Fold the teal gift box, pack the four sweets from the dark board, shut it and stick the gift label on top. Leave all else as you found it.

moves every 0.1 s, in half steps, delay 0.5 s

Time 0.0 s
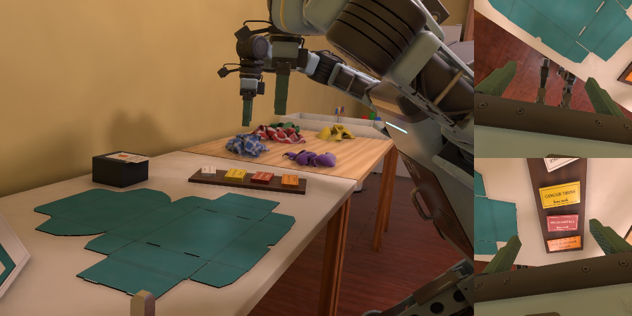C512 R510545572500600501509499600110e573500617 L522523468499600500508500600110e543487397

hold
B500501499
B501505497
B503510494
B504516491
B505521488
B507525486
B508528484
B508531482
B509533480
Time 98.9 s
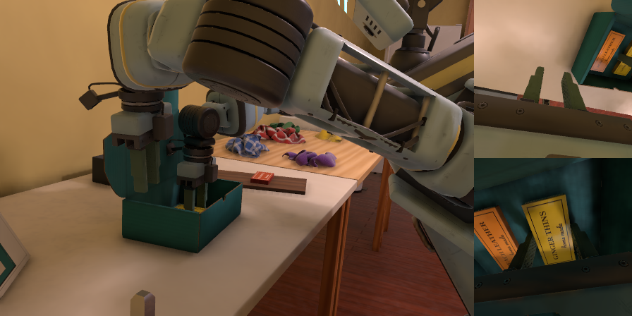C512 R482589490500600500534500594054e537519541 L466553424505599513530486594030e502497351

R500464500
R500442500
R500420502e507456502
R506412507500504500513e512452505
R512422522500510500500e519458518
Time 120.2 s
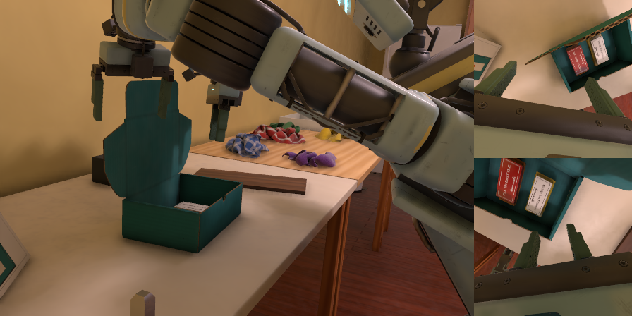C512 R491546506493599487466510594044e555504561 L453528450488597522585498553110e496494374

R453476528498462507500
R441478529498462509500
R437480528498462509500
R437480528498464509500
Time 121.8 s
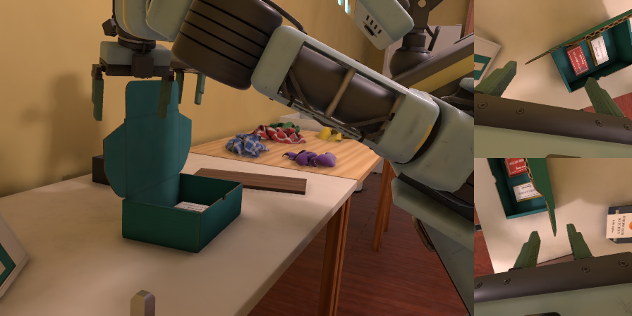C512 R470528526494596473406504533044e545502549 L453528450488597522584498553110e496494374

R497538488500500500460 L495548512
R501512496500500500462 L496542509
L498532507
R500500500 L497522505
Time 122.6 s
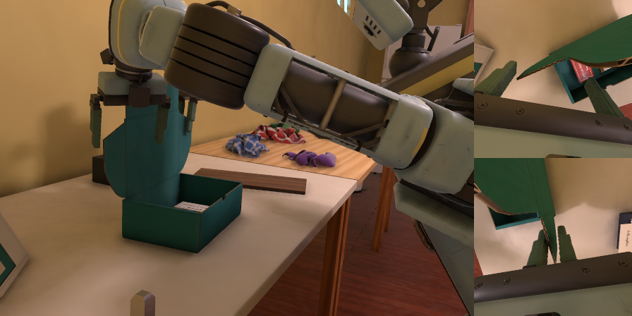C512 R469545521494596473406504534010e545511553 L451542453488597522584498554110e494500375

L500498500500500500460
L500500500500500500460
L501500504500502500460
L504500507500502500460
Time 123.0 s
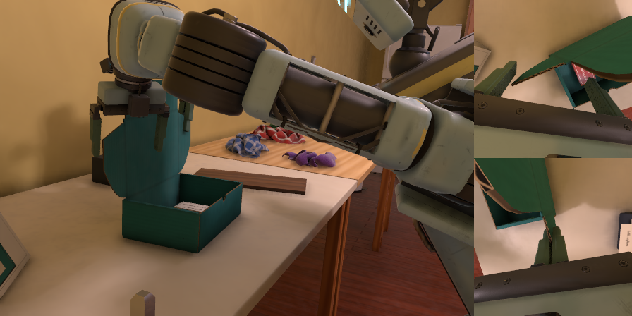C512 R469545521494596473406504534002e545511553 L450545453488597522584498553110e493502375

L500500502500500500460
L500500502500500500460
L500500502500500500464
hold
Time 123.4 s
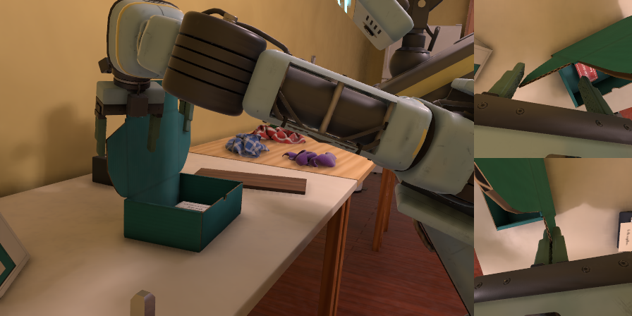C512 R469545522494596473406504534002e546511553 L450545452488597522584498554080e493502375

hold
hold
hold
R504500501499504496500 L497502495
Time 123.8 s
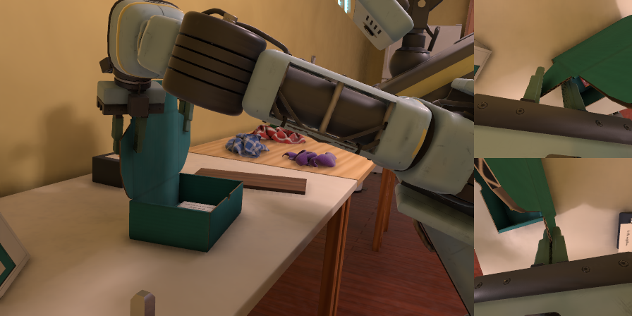C512 R469545521494596473406504534002e545511553 L450545453488597522585498553029e493502375

R505502503500518500500 L501500494496490501500
R509500502502530500500 L507500494498482500500
R511500501502536500500e518494522 L507500494498480500500
R510500500501540498500e517490518 L503500497498480499500
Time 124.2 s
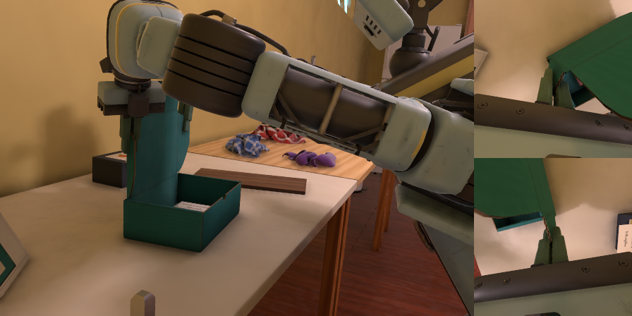C512 R469545520493596473406502534002e546511553 L451545454490597524585496553005e493502375

R508500500501540498500e518488516 L501500498498480499500
R508500500502540500500 L502500500498478500500e503488505
R508500498502542500500 L504500499498480500500
R506500499501542498500 L502500500498480499500
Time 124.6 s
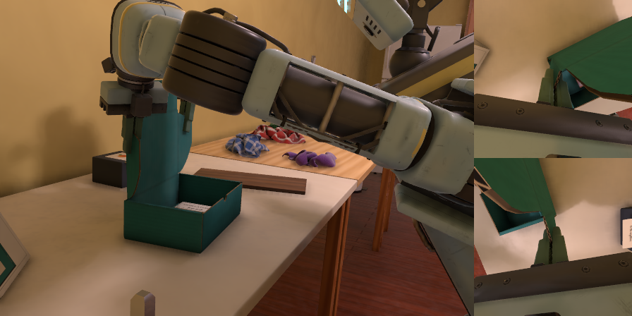C512 R469545520492596474409503541002e547511555 L451545454488597522583498555002e493501375

R505500497501540498500 L502500500498480499500
R507500496501540498500 L502500501498480500500
R507500494502540500500 L502500501498480500500
R505500495501540498500 L502500501498482500500
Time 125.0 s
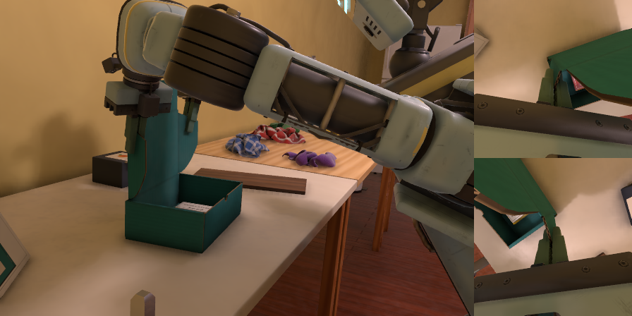C512 R472545518484596478426503567002e551508558 L453545454484597520574498568002e494500375

R502500493501540498500 L502500501498482500500
R502500493501540498500 L501500504498480500500
R504500493501540498500 L501500504498482500500
R502500491501540498500 L503500503498482500500
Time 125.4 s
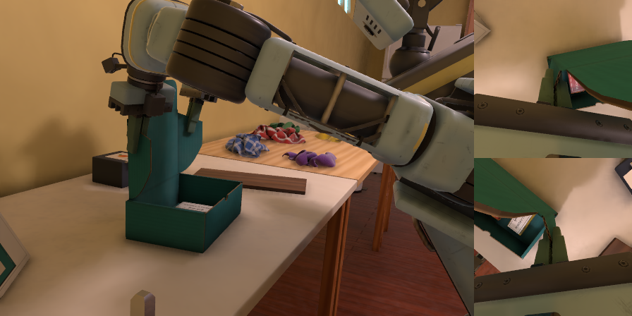C512 R473545517479597484448503585002e552507560 L453545455482597517564499577002e494498376

R501500489501538498500e494480485 L503500503498482500500
R501500489501538498500 L501500504498482500500
R500500490501538498500 L501500506498482500500
R500500490501538498500 L503500505498482500500
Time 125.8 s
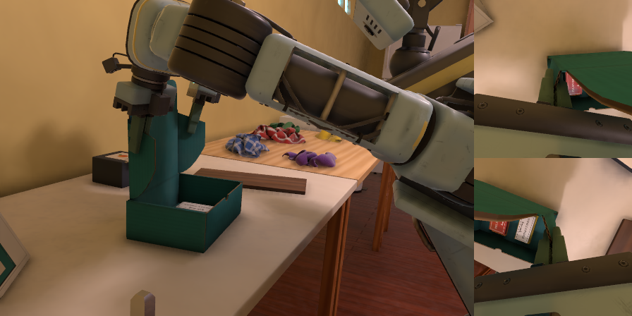C512 R474545515476597492474502597002e552505559 L454545455480597514553499585002e494497378

R499500488502538500500 L503500505499482502500
R497500488502538500500 L503500505499482502500
R497500488500538498500 L502500508498484500500
R495500489500534498500 L500500508498484500500
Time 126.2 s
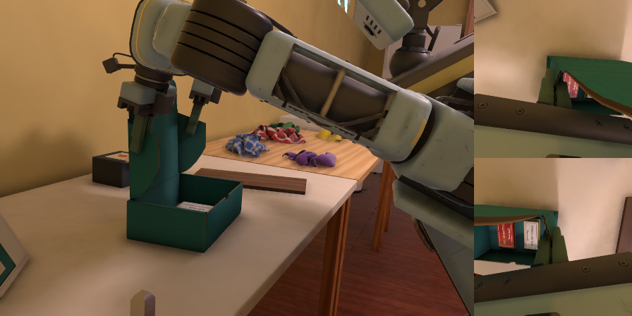C512 R474545513475597500503501600002e551502556 L454545456479597510541499591002e495496380

R498500492500522498500 L501500506
R499500494
hold
hold
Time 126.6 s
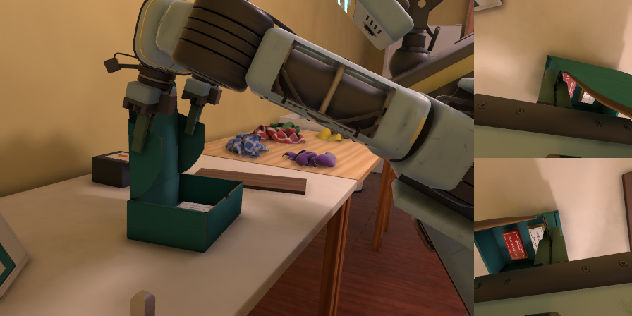C512 R474545511477597508531500595002e549500552 L455545457477597507528500596002e495495382

R500500498498492499500 L500500502498494500500
R500500500498488499500 L502500500498490500500e505490505
R512502497502490510500e517492518 L513504495503492512500
R523508492508496525500 L524508490507496527500
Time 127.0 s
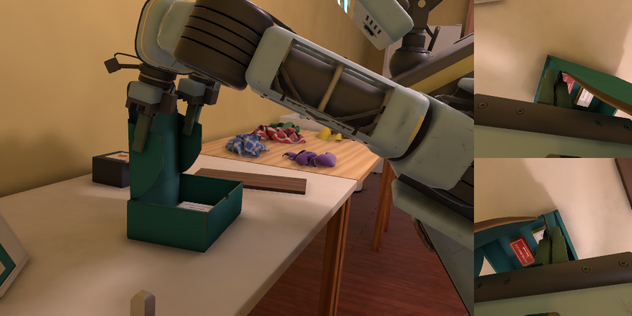C512 R473545510479597512548499588002e547499549 L454545457477597505521500598002e495495384

R529512491510500531500 L528510489508500533500
R529514491512500530500 L528514489508500533500
R527518493512500532500 L526516489508500533500
R525520494512500532500 L526520489508500533500e501506471
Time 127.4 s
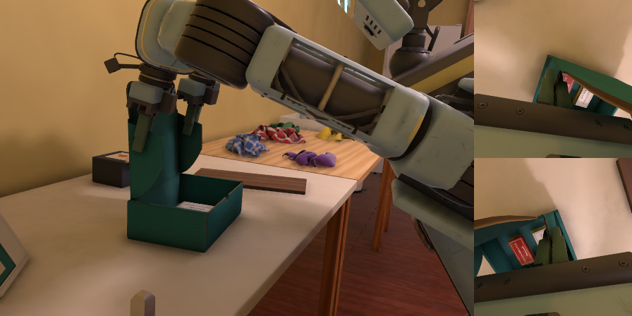C512 R473545510479597511544499590002e547499550 L455545458477597503517501599002e496494385

R523522494512502530500 L524522490510500531500e494520477
R523524494511502528500 L524524490510498531500e492520485
R521526495511502528500 L522526490509498529500
R520528497513502528500 L522528490509498529500
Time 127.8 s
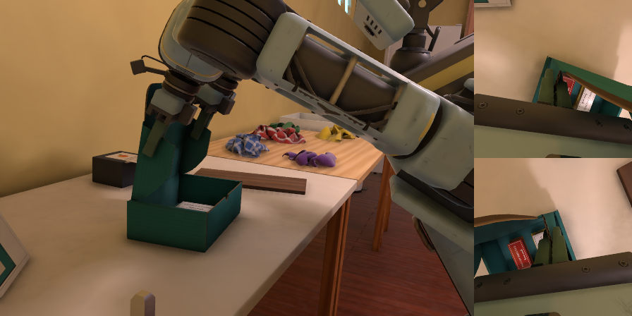C512 R479547508458589517542503591002e553498557 L460546456456589509516498599002e497491376

R518530498513502528500e486516493 L520530489509498529500
R514528499511502526500e483518488 L518530491509500527500
R508518500508504515500 L513522493506500515500
hold
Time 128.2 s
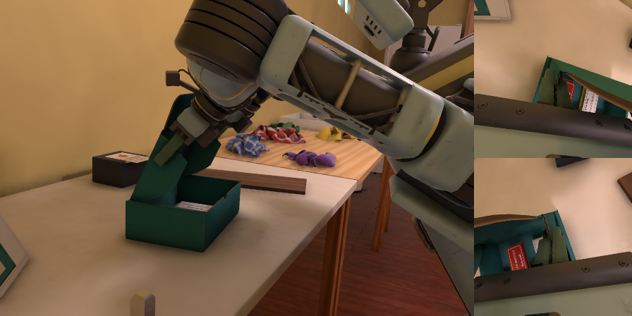C512 R484551507436574522540507591002e557499561 L466549454434574516518494598002e497493371

R499502502
hold
R499502502501502496528
hold
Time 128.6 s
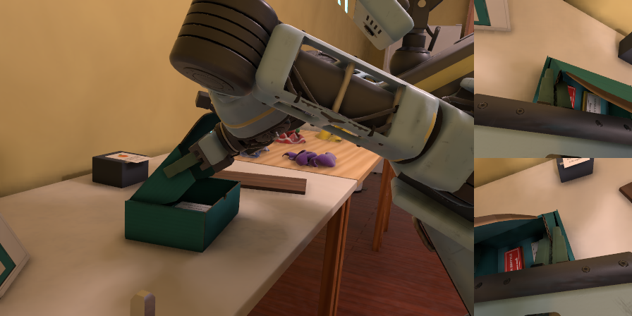C512 R489557505420554526537510592002e555503561 L470554453418554521520491598002e495496373

R500498500503500495500
R507492494503498497500
R517488494504496499500
R533480498505492497500
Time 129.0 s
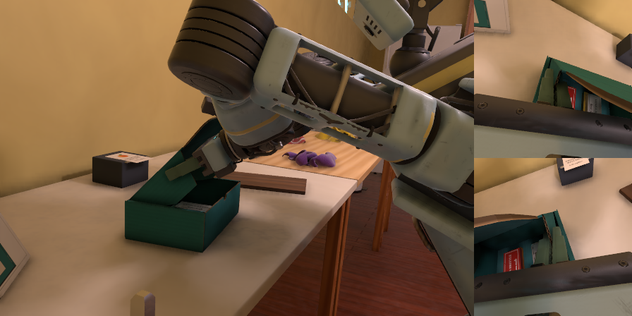C512 R489557505419551527537510592002e554504560 L471554453417551521520491598002e495497374

R541472508505490495500
R538472530503490489500e556476536
R527476549504490483500e574478548
R510482564500492473500e581490552
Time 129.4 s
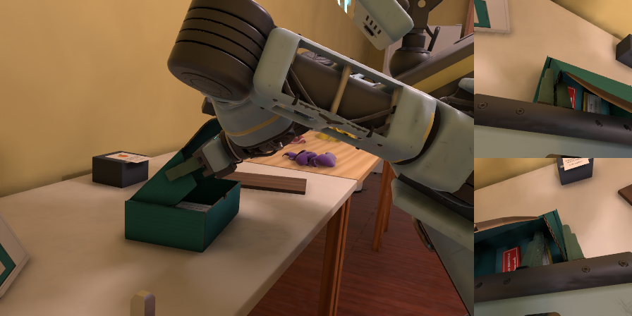C512 R490557505419552527537508593030e554503560 L471555453417551522520491598002e495497374

R497482581494500468467e577512553
R491472580489506466500e559514539
R489458579487510466500e543506524
R503506497503502505500e495500497 L499500494500500500500
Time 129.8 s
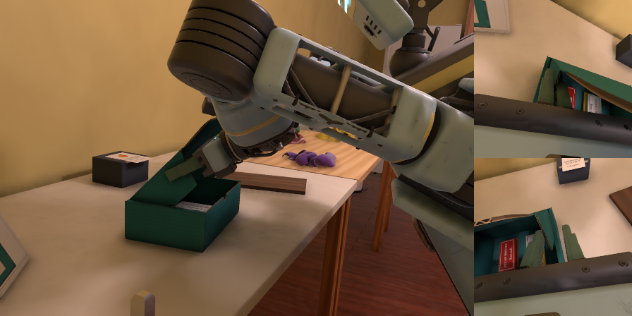C512 R498551508420556522529503596032e562499565 L471554453417551523521490597002e495497374

hold
L493502481
R498498515
hold
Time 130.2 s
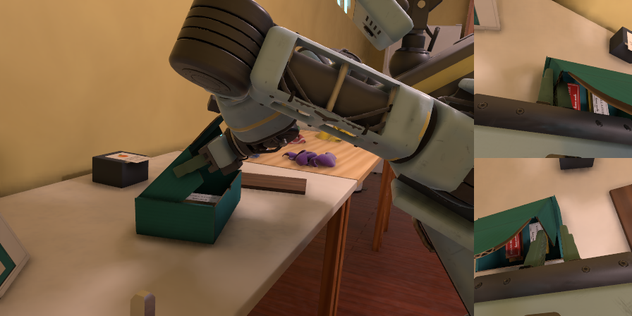C512 R497546514433574509519505598019e574499574 L474554459419552525524491597003e495496378

R498502517502508500532
hold
R500502508500506500500
hold
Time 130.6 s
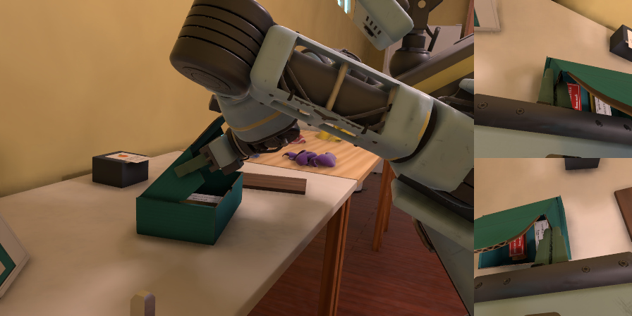C512 R498547511429569509516504599002e574499574 L474554458418552525525493597002e495496379

hold
hold
R508492498
R524476496
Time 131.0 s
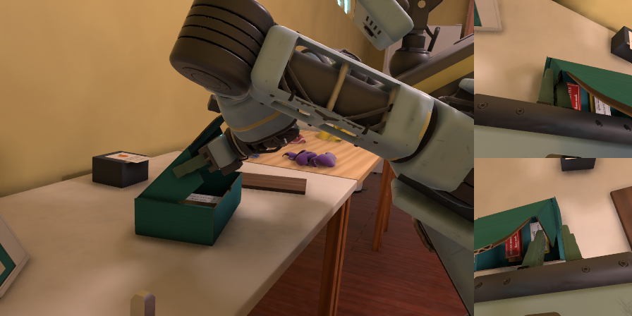C512 R497548513429569511519503598033e574499574 L474554457418552524524492597002e495496378

R530470495
R518482498e507502504
Re500506502
hold
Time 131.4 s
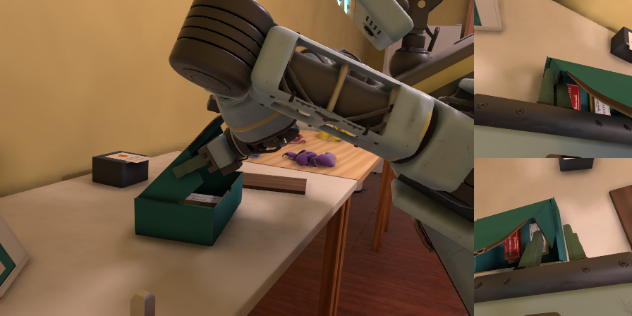C512 R498548513429569512520503598034e574499573 L474554457418552525524492597002e495496377

hold
R502496534499502494496 L501502504502498501500
R504490567495504487500e547532532 L501504506504494501500
R499478572491502480500 L502504510504492501500
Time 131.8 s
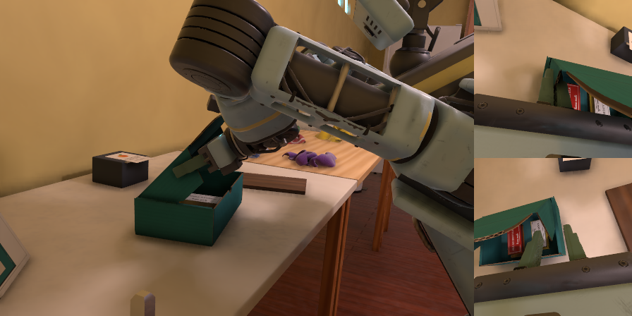C512 R502543513429569512520503598034e576498574 L474554457418552525524492597002e495496377

R492470558487500474500 L502504510504492499500
R485460539487500472500 L503504505506492499500
R483456523486498470470 L503504505506494499500
R482458494489498472500
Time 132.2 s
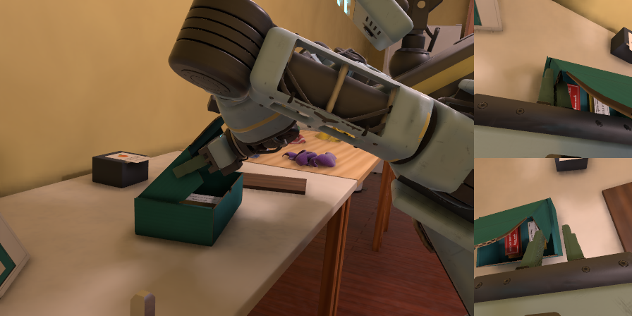C512 R502542517431571513522503598030e578499576 L474554457418552524523492597002e495496378

R481462466491498473500
R480464437496498474500e424472451
R482466418500498475500e414472437
R482476410501498477500e419470429
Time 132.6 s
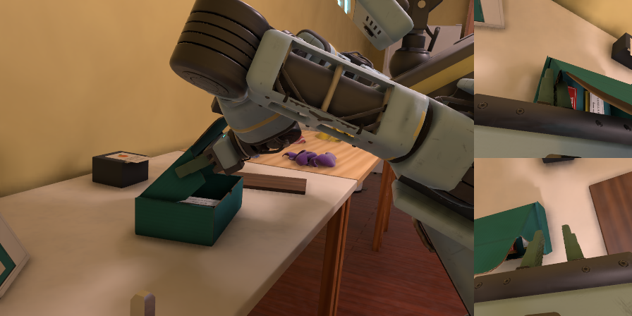C512 R500535529446584506523508597023e585501579 L474555459416551519516490598002e494497383

R481486408502498481500e428472427
R482502412505500486500e437478429
R485518415506500490500e447486435
R493526430504500493500
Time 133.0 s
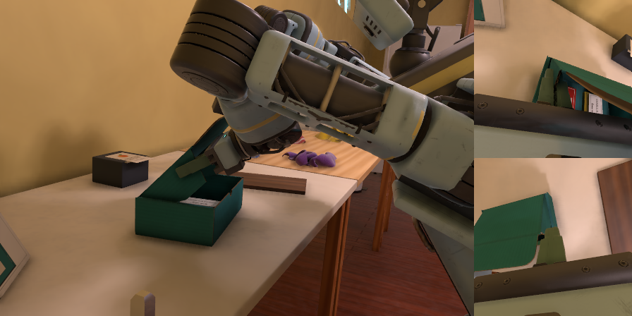C512 R496528522462593501523509597000e573496572 L474555459416551519516489598002e494497384

R502526448503500495500
R503516472
hold
hold
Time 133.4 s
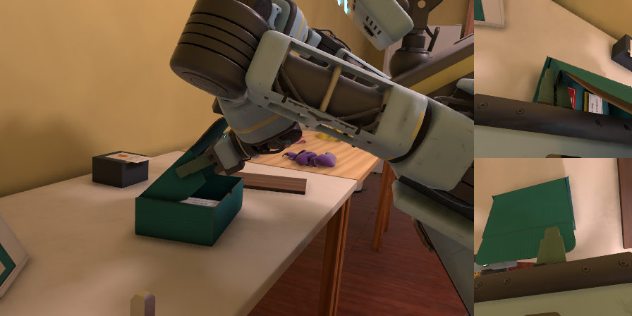C512 R492525501477597503523502597000e557490556 L475555459416551519516489598002e494497384

R500500500
L500504500501500498528
hold
hold
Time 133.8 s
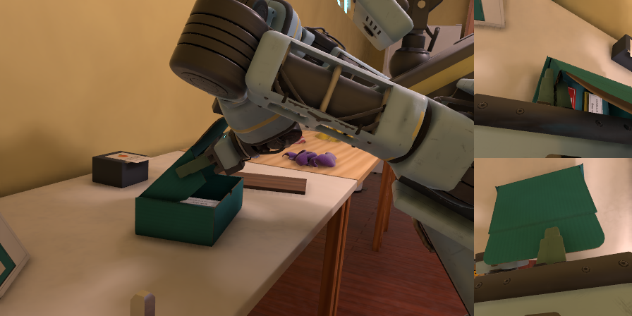C512 R492530491480598505524500597000e551489548 L475555459416551519516489598002e494497384

hold
R502502500 L506496499
R510510498 L531486492495504503500
R517518496500502500500 L558474486489508505500
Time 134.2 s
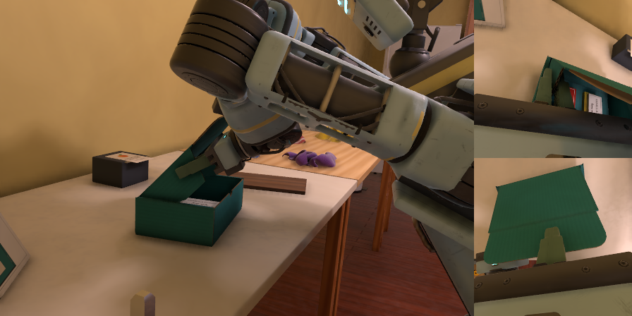C512 R492530491480598505524500597000e551489548 L475555459416551519515489598013e494497384

R514514499 L572470484490508502500
L565474478494504499500
R500502500 L521484452492504492500
L474492428489506482500
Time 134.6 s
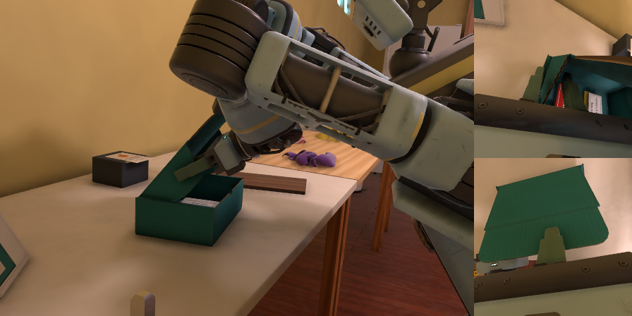C512 R492530491480598505524500597000e551489548 L475555459416552519516489598030e494498384

L449496428489506474500e512520363
R503504497 L441498445492504467470e514534383
R518518498 L440502474495504464500
R533534494 L439504494499504463500
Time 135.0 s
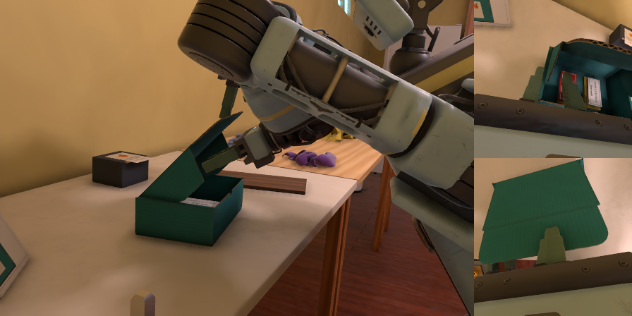C512 R495532491479598505524500597000e551490550 L488549456416551520521495598030e496492385

R539542492 L439506511501502463500
R537546491e505508513 L439510519503502462500
R531548492 L443512528503504462500
R529550493 L449514535501504463500
